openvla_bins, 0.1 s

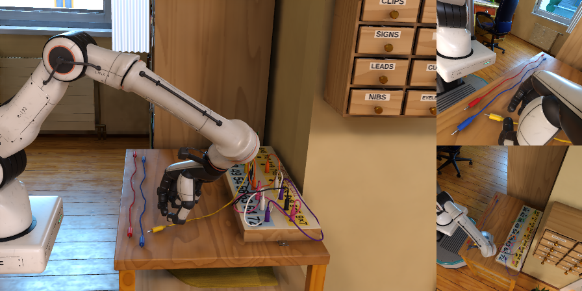R -126 182 1300, -33 93 18, -48 -33 81, 3, tips 24 49 154, 25 85 157, 9 62 105, -14 57 94, -30 56 85. Base. Camera 1438, 5 -94 -35

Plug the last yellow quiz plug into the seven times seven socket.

126 130 126 129 133 124 6 128 128 128 128 128 128 128 128 128 128 128 128 128 128 128 128 128 128
